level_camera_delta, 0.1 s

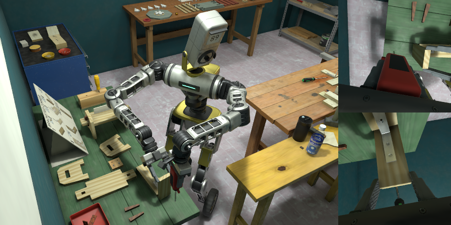R -13 1027 830, 43 64 -63, 82 1 57, 59. L 42 933 737, -8 100 -3, -40 0 92, 42. Base. Camera 1988, 1 63 78, 100 -1 0

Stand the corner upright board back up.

R496503505501501500490 L500499500500500500490 B500500500
